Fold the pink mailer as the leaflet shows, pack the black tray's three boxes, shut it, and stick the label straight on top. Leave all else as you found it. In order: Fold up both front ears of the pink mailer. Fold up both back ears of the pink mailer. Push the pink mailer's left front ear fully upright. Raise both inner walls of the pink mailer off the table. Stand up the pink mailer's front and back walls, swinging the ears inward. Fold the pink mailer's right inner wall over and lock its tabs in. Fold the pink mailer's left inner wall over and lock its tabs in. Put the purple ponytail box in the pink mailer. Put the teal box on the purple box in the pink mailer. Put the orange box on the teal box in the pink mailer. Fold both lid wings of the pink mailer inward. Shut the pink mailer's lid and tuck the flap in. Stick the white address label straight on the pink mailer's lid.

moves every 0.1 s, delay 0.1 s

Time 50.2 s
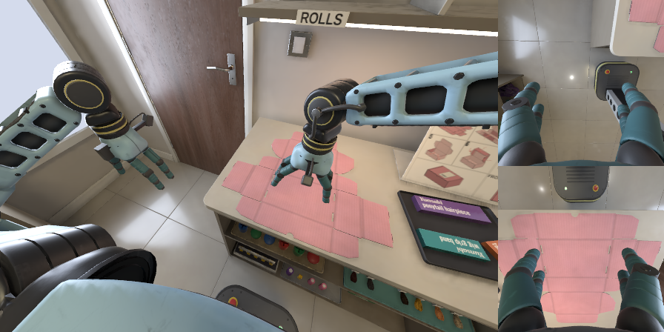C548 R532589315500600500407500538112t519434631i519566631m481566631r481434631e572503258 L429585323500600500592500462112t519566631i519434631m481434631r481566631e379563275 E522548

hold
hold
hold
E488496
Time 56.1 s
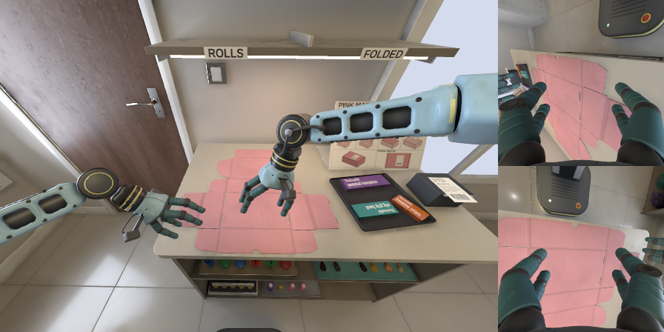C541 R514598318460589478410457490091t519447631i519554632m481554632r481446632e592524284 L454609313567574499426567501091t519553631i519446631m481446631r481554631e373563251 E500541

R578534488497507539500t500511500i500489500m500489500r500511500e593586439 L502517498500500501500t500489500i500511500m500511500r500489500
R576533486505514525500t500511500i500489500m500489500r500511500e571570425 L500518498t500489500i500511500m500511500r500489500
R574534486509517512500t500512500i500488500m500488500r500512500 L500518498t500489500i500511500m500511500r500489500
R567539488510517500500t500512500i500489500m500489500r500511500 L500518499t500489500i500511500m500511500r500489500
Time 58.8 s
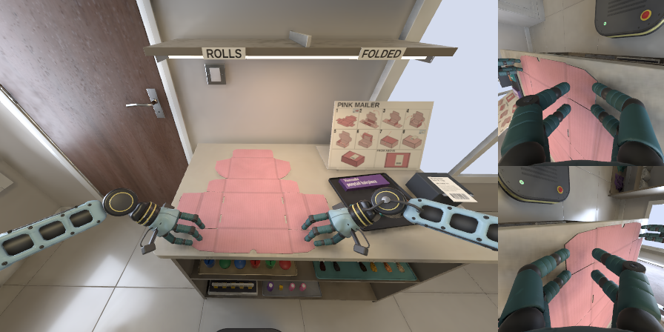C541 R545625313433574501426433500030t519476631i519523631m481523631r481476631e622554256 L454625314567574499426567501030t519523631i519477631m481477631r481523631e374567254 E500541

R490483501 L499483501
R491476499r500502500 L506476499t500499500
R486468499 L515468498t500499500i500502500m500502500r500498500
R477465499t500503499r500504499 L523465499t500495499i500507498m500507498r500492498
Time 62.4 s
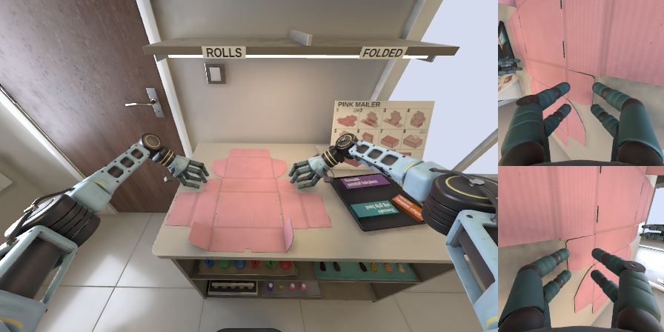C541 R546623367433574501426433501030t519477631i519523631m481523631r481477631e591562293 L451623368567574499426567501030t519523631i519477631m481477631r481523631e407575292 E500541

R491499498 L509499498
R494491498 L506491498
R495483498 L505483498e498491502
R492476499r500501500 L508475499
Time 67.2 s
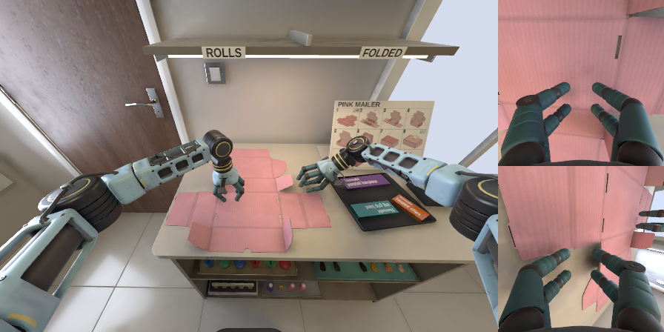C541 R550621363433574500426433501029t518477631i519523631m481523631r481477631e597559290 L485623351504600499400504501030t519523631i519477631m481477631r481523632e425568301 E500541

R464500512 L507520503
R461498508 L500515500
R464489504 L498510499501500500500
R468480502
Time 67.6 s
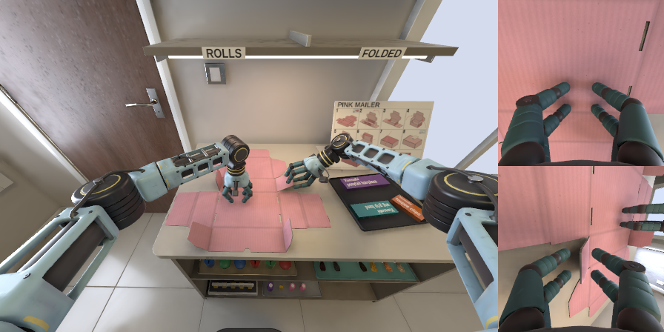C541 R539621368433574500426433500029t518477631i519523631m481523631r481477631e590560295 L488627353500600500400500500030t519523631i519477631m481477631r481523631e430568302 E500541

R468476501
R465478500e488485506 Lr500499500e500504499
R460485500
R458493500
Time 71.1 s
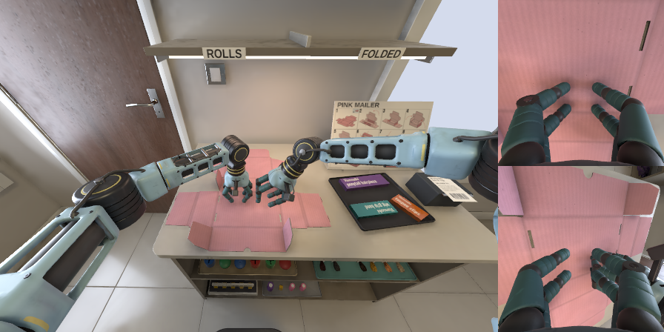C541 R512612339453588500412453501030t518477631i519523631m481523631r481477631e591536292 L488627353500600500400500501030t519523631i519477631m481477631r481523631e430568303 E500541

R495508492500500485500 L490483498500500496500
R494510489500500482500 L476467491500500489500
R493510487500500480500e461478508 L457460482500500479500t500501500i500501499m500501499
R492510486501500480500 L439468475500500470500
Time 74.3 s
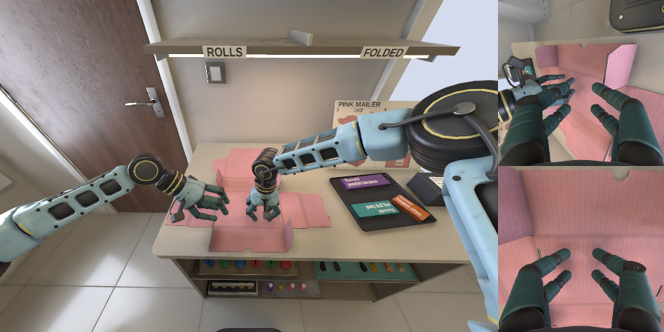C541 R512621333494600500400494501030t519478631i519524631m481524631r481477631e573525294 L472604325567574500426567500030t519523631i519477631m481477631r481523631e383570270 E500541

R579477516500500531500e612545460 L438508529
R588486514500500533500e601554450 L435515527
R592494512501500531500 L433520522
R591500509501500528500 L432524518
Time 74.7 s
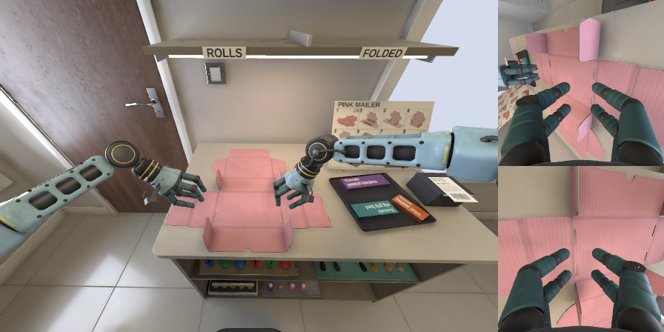C541 R535613339461592500408461501030t519477631i519523631m481524631r481477631e606540280 L452606336567574500426567500030t519523631i519477631m481477631r481523631e380570267 E500541

R587510505500500524500 L434529514
R581522503500500521500 L440536512e501504500
R564527502500500515500 L453536508
R539523501501501509500 L472529504
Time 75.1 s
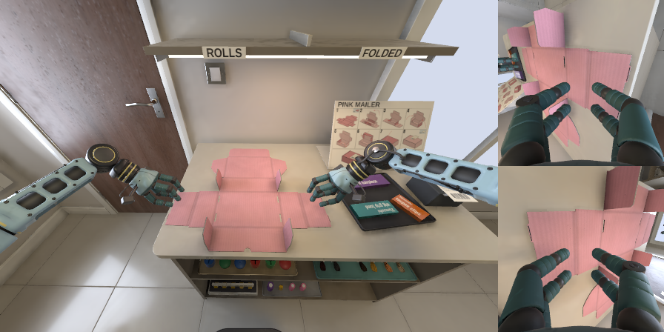C541 R563616341437578500422437501030t519477631i519523631m481523631r481477631e616552270 L431615341568574500426568500030t519523631i519477631m481477631r481523631e380571266 E500541

R518515500 L487518501
R505507499
R501502499500500500500 L498503499
hold
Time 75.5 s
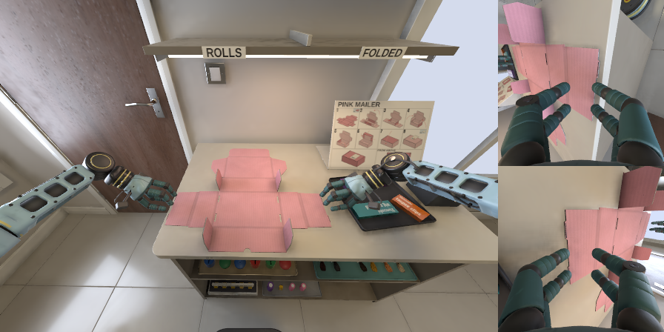C541 R570621341433574501426433500030t519477631i519523631m481523631r481477631e616554269 L426621342567574500426567500030t519523631i519477631m481477631r481523631e380572266 E500541

hold
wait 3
R500499498
hold
R500499498
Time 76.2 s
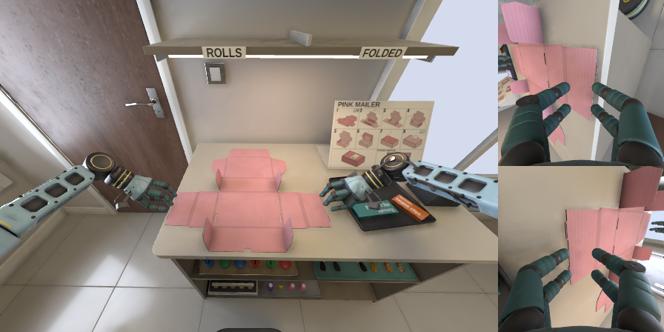C541 R570621341433574501426433501030t519477631i519523631m481523631r481477631e616554269 L426621342567574500426567500030t519523631i519477631m481477631r481523631e380572266 E500541

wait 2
R497506497 L505506497
R494512496 L509512496
R491512497500500502500 L512512496500501498500
R490508498500500503500 L512508498500500496500
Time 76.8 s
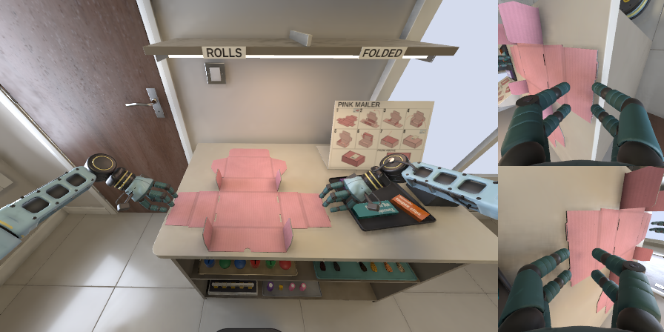C541 R569623340433574501426433501030t519477631i519523631m481523631r481477631e616555269 L428623341567574500426567500030t519523631i519477631m481477631r481523631e380573266 E500541

R493503499500500503500
R496500498500500503500 L504500499500500497500
R498495499500500507500r500499500 L502495499500500493500
R498488499500500512500 L502489499500500489500
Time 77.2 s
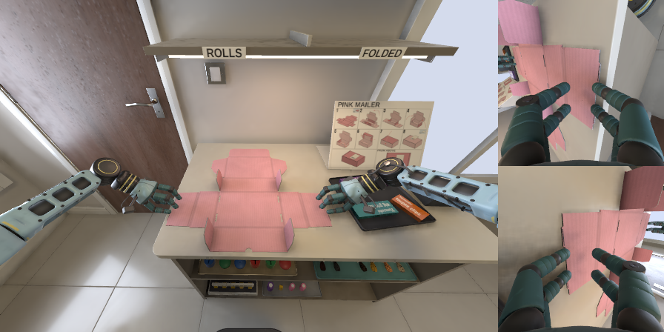C541 R567624340431572501428431501030t519477631i519523631m481523631r481477631e616556270 L430624341569572500428569500031t519523631i519477631m481477631r481523631e381574266 E500541

R496479499500500513500 L504479499500500488500t500499500
R492471498t500502500r500502500 L509471498500500490500
R484468498500499501500t500504500r500504500 L516468498501500499500r500497500
R477469498500499493500t500506499 L523470498500500507500t500495499r500495500
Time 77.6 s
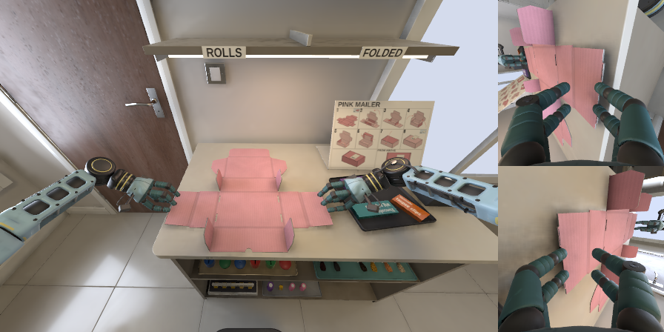C541 R566618340424564501436424501034t519473632i519523631m481523631r481473632e617555268 L431618341576564500436576500034t519527632i519477631m481477631r481527631e380573265 E500541

R472474499500500489500t500507499r500506499 L528475499500500511500t500494499
R473482499500500489500t500507499r500507499 L527482499500500510500t500493499r500494499
R487496499500500497500t500506499 L513496499500500503500
R504510499500500504500r500503500 L496510499500500496500r500497500
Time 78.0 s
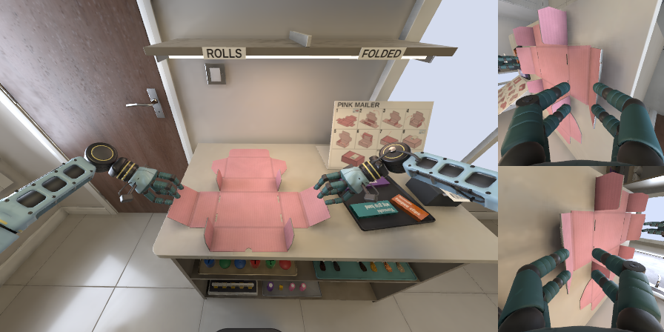C541 R560609341432573501427432500028t518479630i519523631m481523631r481479630e617551269 L437609341568573500427568501029t518522630i519477631m481477631r481521631e380570268 E500541

R516521499500500508500e500509501 L484522499500500492500r500500501
R521528499500500509500t500499501r500498501 L480528499500500491500
R521528499500500507500t500497502r500497502 L480529499500500493500t500502501r500503501
R519526499500500506500t500496502r500496502 L482526499500500494500r500503501
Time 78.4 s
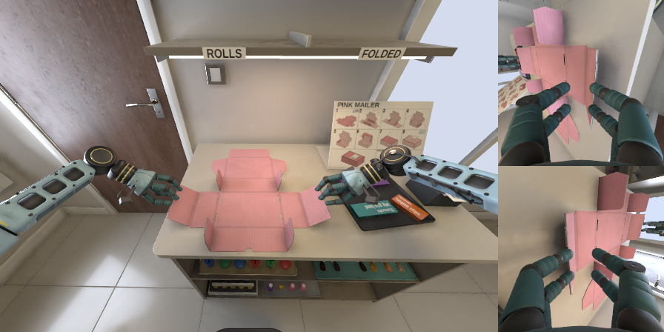C541 R565615341427569501431427500026t519481630i519523631m481523631r481481630e617554269 L432615341573569500431573501027t518520630i519477631m481477631r481520630e380573266 E500541

R512523499500500506500r500497501 L489523499500500494500t500502501r500503501
R505520498500500507500t500498500 L495519499500500493500
R494514498500500507500 L505514498500500493500
R487507499500500507500 L512508499500500493500t500501500r500501500
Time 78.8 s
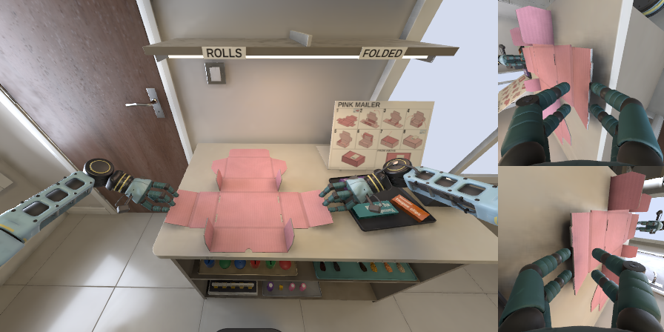C541 R568623340422563500437422500030t519477632i519523631m481523631r481477631e616558270 L429622341578563500437578501029t518522631i519477631m481477631r481523631e381576265 E500541

R488502499 L512503499e503503504
R493500499
hold
hold
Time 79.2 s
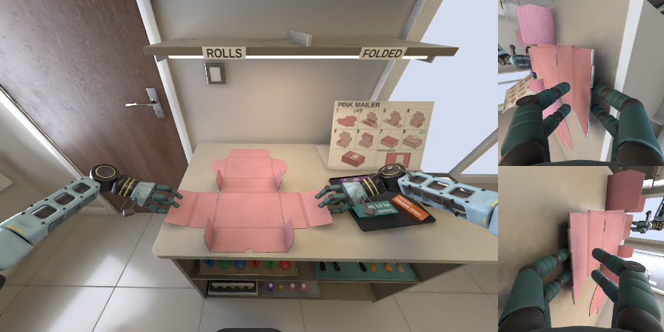C541 R565624340419559500441419501030t519477631i519523631m481523631r481477631e615559270 L432624341581559500441581500030t518523631i519477631m481477631r481523631e382577266 E500541

hold
R501502500t500506500i500494500m500494500r500506500 L502502498t500495500i500505500m500505500r500494500
R501505501 L503505497
Rt500506500i500494500m500494500r500506500 L503505496500499500500t500495500i500505500r500494500
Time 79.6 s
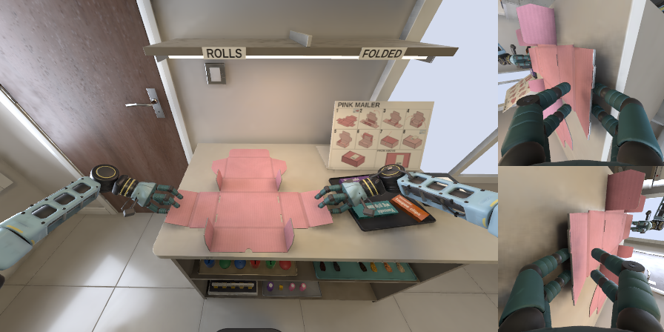C541 R565624340419559500441419501022t519481631i519520631m481520632r481481631e615559271 L432624341581559500441581500023t518519631i519480631m481480631r481520631e382577266 E500541

R501503500t500506500i500494500m500494500r500506500 Lt500495500i500505500m500505500r500494500
Rt500506500i500494500m500494500r500506500 L500501498t500495500i500505500m500505500r500494500
Rt500506500i500494500m500494500r500506500 L500501499t500495500i500505500m500505500r500494500
Rt500506500i500494500m500494500r500506500 Lt500495500i500505500m500505500r500494500
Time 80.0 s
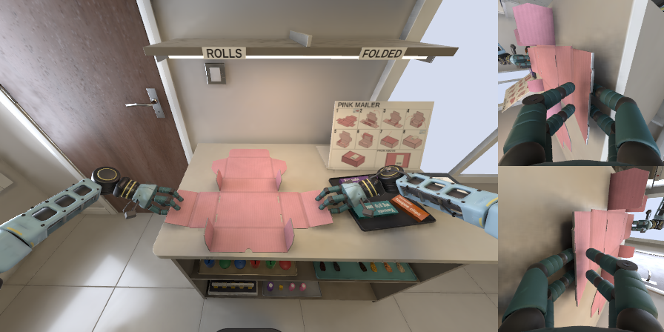C541 R565625341419559500441419500009t519488631i519513631m481513632r481487631e615560271 L433625340581559501441581500012t518514631i519485631m481485631r481513632e381577265 E500541

Rt500506500i500494500m500494500r500506500 L500501499t500495500i500505500m500505500r500494500
Rt500506500i500494500m500494500r500506500 Lt500494500i500505500m500505500r500494500
R499498499t500502499m500496499r500503499 L500498499t500494500i500505500m500505500r500494499
R495487499t500505497i500493496m500493496r500507496 L504487500t500495500i500505500m500505500
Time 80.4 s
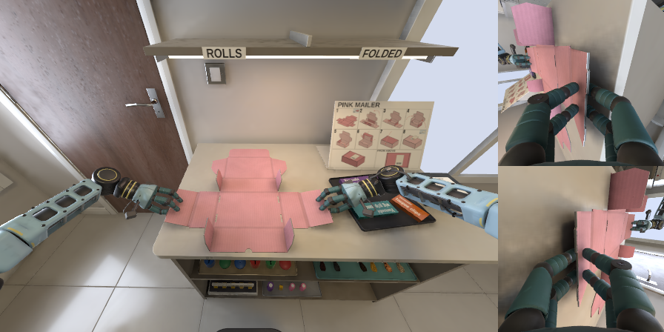C541 R565625341419559500441419500001t519492632i519509632m481509632r481492632e615560271 L433626340581559500441581500001t518508632i519490631m481490631r481508632e381577265 E500541

R489473499500500499500t500509495i500487493m500487493r500513493 L509472500500501501500t500498499i500503499m500503499r500496498
R480458499501500492500t500512494i500484491m500484491r500516491 L518457501500501508500t500494496i500509495m500509495r500490495
R471449498500500484500m500485492r500515492 L527447501500501516500t500490494i500515492m500514492r500484492
R460446498500500474500t500510495r500514493 L537445501500501526500t500490495i500516492m500516492r500484492
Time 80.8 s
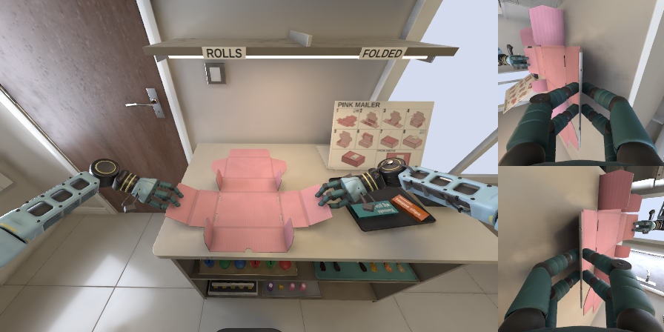C541 R560615341424565500435424500000t519494630i519508631m481508631r481494630e616554269 L437615341576565499435576500000t518506630i519492631m481491631r481506631e380573266 E500541

R451448498500500466500t500509496e482452519 L545448500500501534500
R443454499500500460500m500484492e466443532 L553455500500500540500i500516492e527475548
R438462500501501458500e448438541 L558463501501500542500e542473559
R434473500501501459500 L564472501502500541500m500516492r500486493e555472563
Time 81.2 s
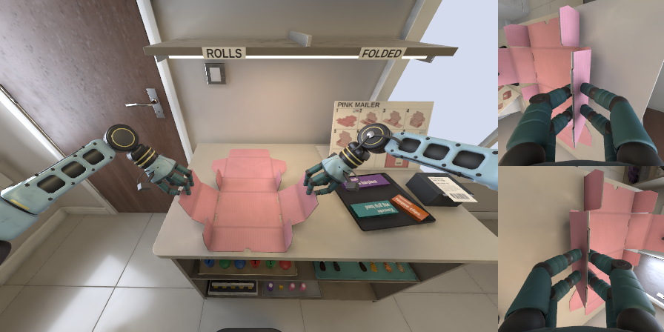C541 R544600341456590500410456501000t519495630i519509631m481508631r481494630e608538277 L452600341544590498410544501000t518505630i519491631m481491631r481505630e387566279 E500541

R432483499501500463500 L567482501502500537500
R433494499501500471500 L567492500501500529500
R443502499500500481500t500507497i500482491r500512495 L558500499501500520500
R480503498500500494500 L520501499501500507500
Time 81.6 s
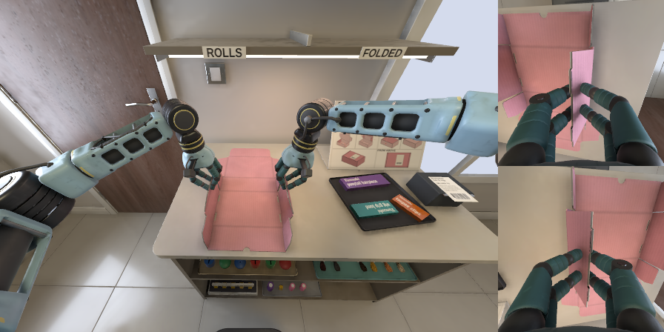C541 R524595341491600500400491501000t519495629i519510632m481509631r481495629e584524290 L472596341510600499400510501000t518505630i519491631m481490631r481505630e408558296 E500541

R522500498500500505500 L478498499501500495500
R553503497500500516500 L447500499500500484500r500487494
R565509498500499523500 L436506499499500477500
R561515498500500526500t500506498i500480489m500481490r500511495 L440513499500500475500e445517452
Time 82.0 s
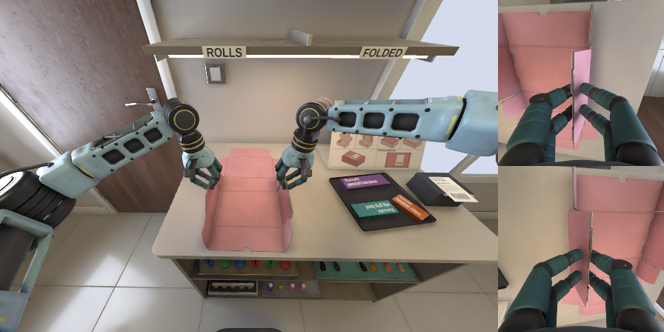C541 R534595341480598501402480501000t519495629i519509632m481509631r481495630e595527284 L462596341521598500402521501000t518505630i519491631m481490631r481505630e398561290 E500541

R551518498500500524500 L449516499500500476500t500492497i500517491m500518491e456512456
R535515499500500518500 L464514499500500482500e471509467
R522511499500500512500 L477510499500500488500
Ri500482490m500483491
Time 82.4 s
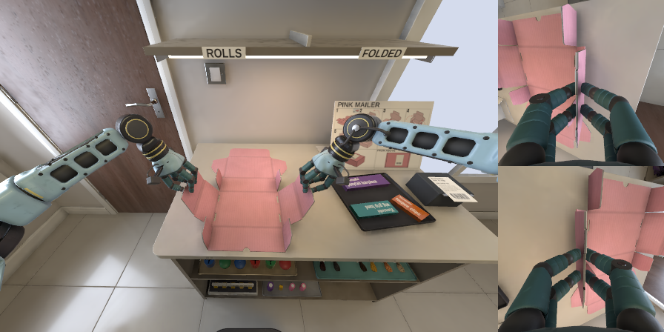C541 R546600341459591501409459501000t519494630i519508631m481508631r481494630e609537276 L449600341542591500409542501000t518506631i519492631m481491631r481505631e386565278 E500541

hold
hold
L499500499
hold
hold
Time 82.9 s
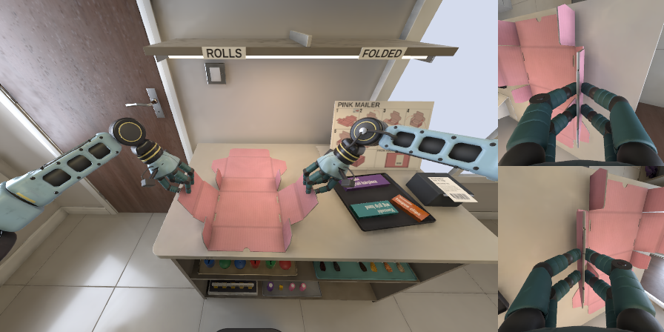C541 R547601341456590501410456501000t519494630i519508631m481508631r481494630e610539275 L448601341544590500410544501000t518506631i519492631m481491631r481505631e385565277 E500541

Rt500515492i500473482m500474483r500523487e500505502 Lt500484491i500526483m500526483r500476486
Rt500524485i500462469m500462470r500535475e503517502 Lt500475484i500537470m500537470r500464473
Rt500526483i500460465m500461466r500537471e505524501 Lt500474482i500539467m500539467r500462469
Ri500460465m500461466e505532502 Li500539467
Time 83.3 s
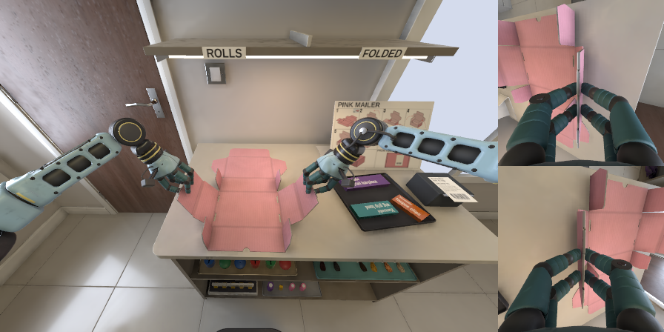C541 R547601340457590500410457501000t519495630i519507630m481507630r481495630e611542275 L448601341544590500410544501000t518505630i519493630m481492630r481504630e385565277 E500541

Re503533503 Lm500539467
Re502534503
Rm500461466e501532503
Re499532502 Le502502502
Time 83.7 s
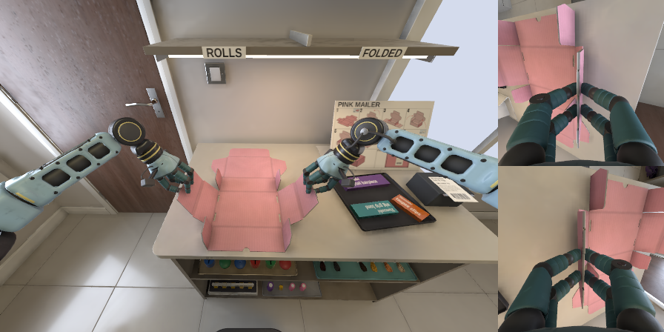C541 R547601340457590501410457501000t519495630i519507630m481507630r481495630e612553275 L448601341543590500410543501000t518505630i519493630m481492630r481504630e385565277 E500541

Rt500524485i500461467m500462468r500535473e497534502 Lt500476484i500538469m500538469r500464472
Rt500512494i500478488m500479488r500519490 L500499499t500488494i500521488m500521488r500481489
R501499499t500499500i500501500m500501500r500499500 L499498500t500501500i500499500m500499500r500501500
R502498498t500498500i500502500m500502500r500498500 Lt500502500i500498500m500498500r500502500
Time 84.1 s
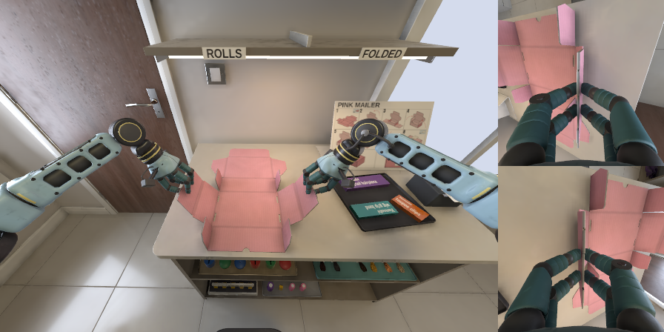C541 R548601340456590500410456501000t519494630i519508631m481508631r481494630e612561275 L448601341543590500410543501000t518506630i519492630m481491630r481505631e385566277 E500541

R502496498t500496500i500504500m500504500r500496500 L498497500t500504500i500496500m500496500r500504500
R506487498500500498500t500488500i500511500m500511500r500488500 L495488499500500502500t500512500i500489500m500489500r500514500
R510474498500500496500t500482501i500517500m500516500r500481500 L490474499500500505500t500525500i500477500m500476500r500526500
R504462491500500493500t500486501i500513500m500513500r500486501 L490463502500500509500t500520501i500482500m500482500r500521500
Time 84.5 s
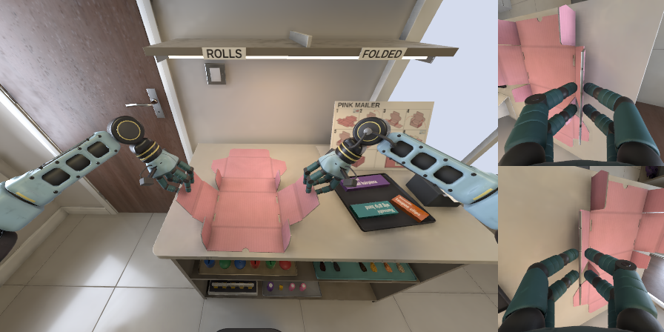C541 R549598340458591501409458501020t519482630i519518631m481518631r481483631e612560275 L447598342542591500409542501022t518519631i519481631m481480631r481518631e386564277 E500541

R490457479500500491500i500507500 L495460507500500513500m500489500
R472464464500500491500 L503467516500500515500i500496500
R459479451500500493500m500501500r500499500 L510477526500500515500
R448494446502499495500 L516488534500500513500e539482536
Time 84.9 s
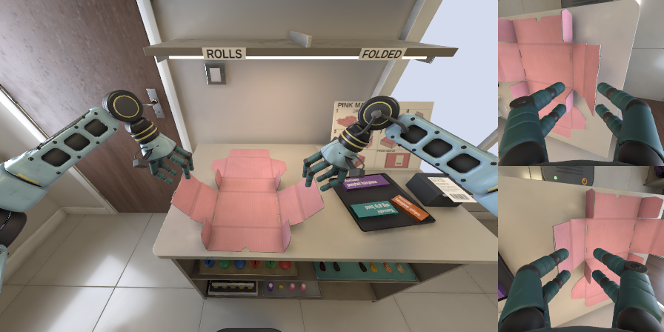C541 R543586331467594501406467501033t519475631i519525631m481525631r481475631e611556276 L446587346528596499404528501045t518531631i519469631m481469631r481531631e392559285 E500541

R440504448504498497500 L520496537501500512500
R433511455507498497500 L523501537501500512500
R429514461508498498500 L526505534501500512500
R436514470508498499500 L525507527501500510500
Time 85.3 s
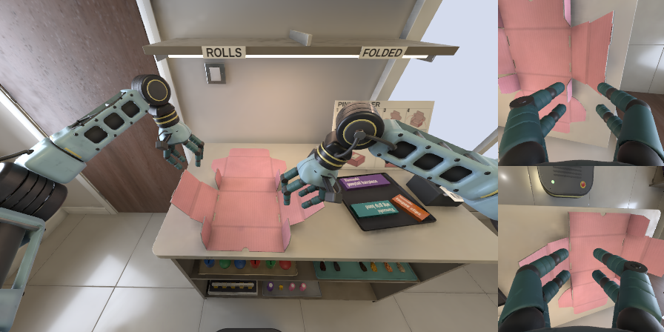C541 R523588317471596507404472498033t519475631i519525631m481525631r481475631e606555282 L452586358515599499401515501045t518531631i519469631m481469631r481531631e407553296 E500541

R451511478507498500500 L520508518502500507500
R465508485505498500500 L515507511502500505500
R472507488505496499500e469533519 L511506507
R476506491504497500500e459571515 L510505506501500503500
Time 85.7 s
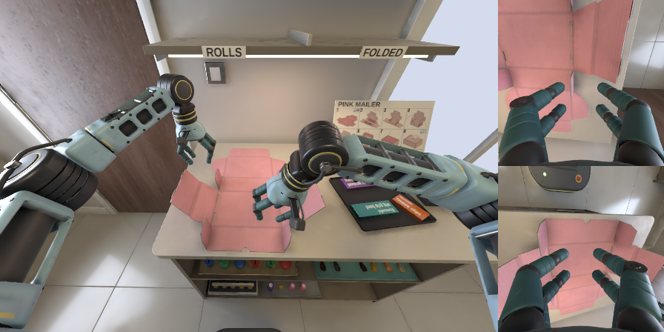C541 R509591311473595513404473493033t519475631i519525631m481525631r481475631e597557290 L458588363508600500400508502045t518531631i519469631m481469631r481531631e416552300 E500541

R479506493503499500500e452584510 L510505505
R481505495503501501500e454570503 L510505505500500503500
R474507493504501500500e451554501 L512508506500500503500
R457512488508499499500e438546501 L517514508501500504500
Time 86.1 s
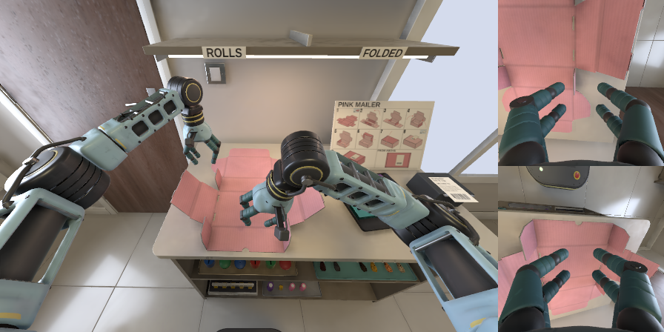C541 R502594309472595516404474491033t519475631i519525631m481525631r481475631e582580293 L461591366505600499400505502045t518531631i519469631m481469631r481531631e421552301 E500541

R440518483511497498500e429539500 L521524510501500505500
R429523480513496498500e428529498 L518533509
R429528480512493499500 L513538507500500503500
R437537482510487499500 L507540503
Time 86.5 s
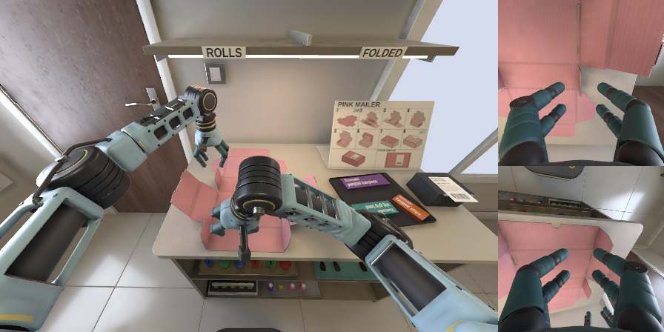C541 R482600305474593526404477484033t519475631i519525631m481525631r481475631e560590293 L467600369501600499400501502045t518531631i519469631m481469631r481531631e429554303 E500541

R452539486508484500500 L503536500501500501500
R470531491505486500500 L502525499
R484519495503491501500 L501514499
hold
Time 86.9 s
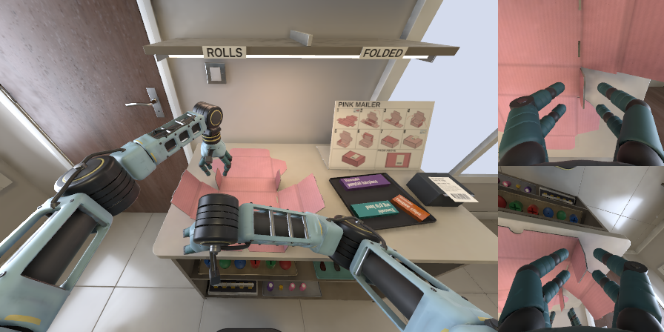C541 R469610301471591528407480469033t519475631i519525631m481525631r481475631e554593292 L468610369500600500400500502045t518531631i519469631m481469631r481531631e430559303 E500541

hold
hold
hold
R497512500500501500500t500503500i500496500m500497500r500504500 L500507499
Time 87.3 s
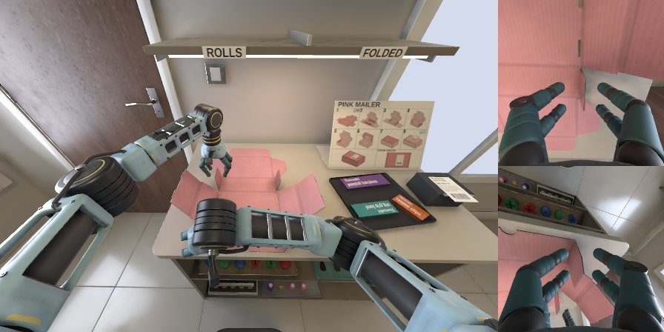C541 R468611301470591528408479468033t519475631i519525631m481525631r481475631e554593291 L468610370500600500400500502045t518531631i519469631m481469631r481531631e430559303 E500541

R494522502t500505500i500495500m500495500r500505500 L499514499
R494526501t500505500i500495500r500505500 L499520500500501500500
R496521501t500505500i500495500m500495500r500505500 L498520500
R499513499t500502499i500496499m500496499r500504499 L499514500
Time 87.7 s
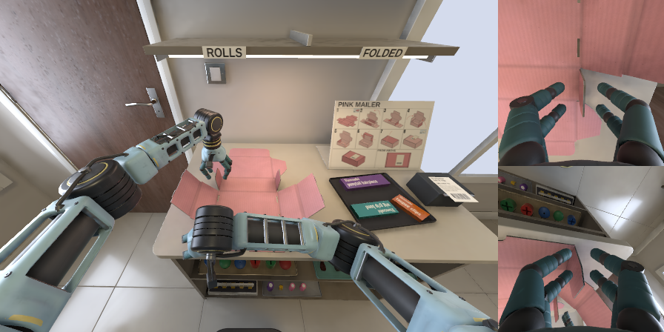C541 R467618302470591528407480469023t519481631i519520631m481520631r481480631e554595290 L468615370500600500400500502045t518531631i519469631m481469631r481531631e430562303 E500541

Rt500510497i500485495m500485495r500515495
Rt500503499i500495498m500495498r500505498
Rt500508498i500488496m500488496r500512496
Rt500496502i500506503m500506503r500494503
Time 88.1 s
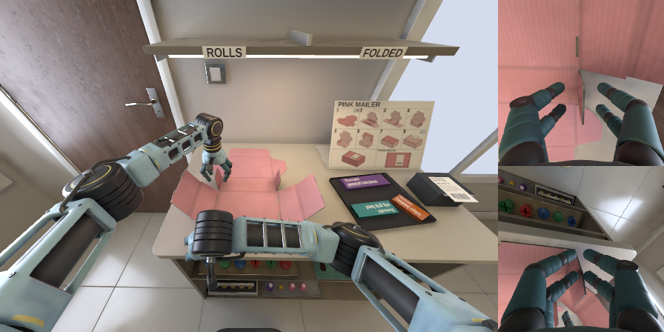C541 R466620302470591528407479469007t519487629i519510628m481511628r481490628e555595290 L467617370500600500400500502045t518531631i519469631m481469631r481531631e430563303 E500541

Rm500506503
Ri500508503m500508503r500491503
Rm500504501r500496501
Rm500501500 Lm500510501r500489501
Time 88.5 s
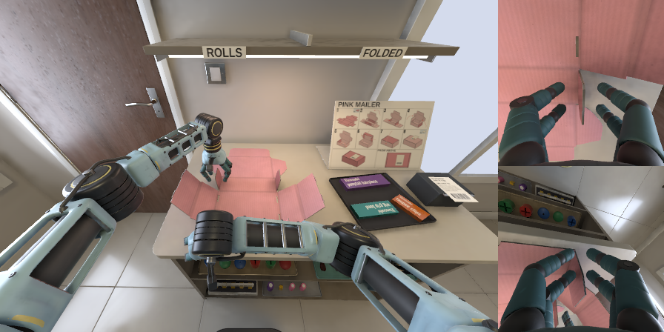C541 R466620302470591528407479469017t519483631i519516631m481517631r481483631e555595290 L467617370500600500400500502045t518531631i519469631m481469631r481531631e430563303 E500541

Lm500513499r500487499
Lm500513499r500487499
Lm500514498r500486498
Lm500513498r500487498
